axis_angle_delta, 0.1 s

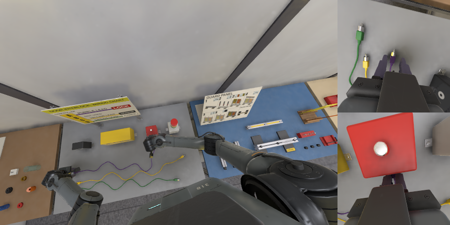R 322 70 857, 23 -4 -97, -16 -99 1, 14. L 293 702 835, 4 23 -97, 99 -15 0, 36. Base. Camera 209 -17 1760, 30 -10 -95, -33 -94 0

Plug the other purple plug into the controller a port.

right position: 0.0 0.0 0.0; rotation: -0.47 0.40 -0.78 0.1; gripper: 0.0
left position: 0.1 -0.2 -1.6; rotation: 0.98 0.03 0.21 0.1; gripper: 2.8
base: 0.0 0.0 0.0
